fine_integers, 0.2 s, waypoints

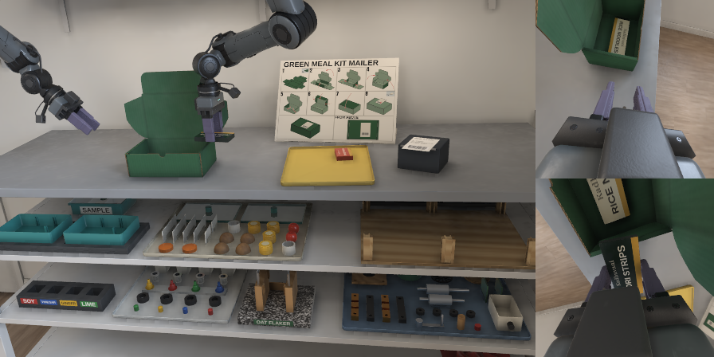R 285 -88 116, 0 0 -100, 98 -18 0, 54. L 276 297 154, -3 -71 -71, -100 5 0, 37. Base. Camera -1137 -449 534, 92 13 -36, 12 -99 -6
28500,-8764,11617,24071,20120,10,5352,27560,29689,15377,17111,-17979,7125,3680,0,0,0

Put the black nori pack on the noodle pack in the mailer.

29031,-3721,11414,23028,21364,30,4896,27547,29686,15369,17109,-17978,7125,3680,-1,-3,0
